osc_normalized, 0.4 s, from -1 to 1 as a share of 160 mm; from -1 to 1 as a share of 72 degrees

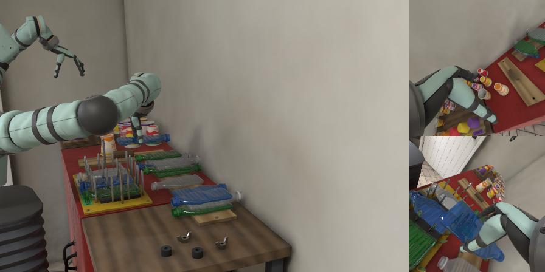R 475 -181 167, 1 -1 -100, 21 98 -1, 47, tips 13 -1 105, 12 80 106, 5 38 53. L 398 249 341, 0 0 -100, -100 0 0, 81, tips 13 10 103, 18 -89 104, 3 -90 105. Base. Camera -54 -1397 506, 52 82 -25, 84 -54 -2

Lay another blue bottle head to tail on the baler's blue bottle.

[-0.402, 0.252, -0.157, 0.002, -0.003, 0.006, 0.21, 0.000, 0.000, 0.000, 0.000, 0.000, 0.000, 0.000, 0.000, 0.000, -0.002, 0.002, 0.000, 0.000, 0.000, 0.000, -1.00, 0.000, 0.000, 0.000, 0.000, 0.000, 0.000, 0.000, 0.000, 0.000, 0.000, 0.000, 0.000]
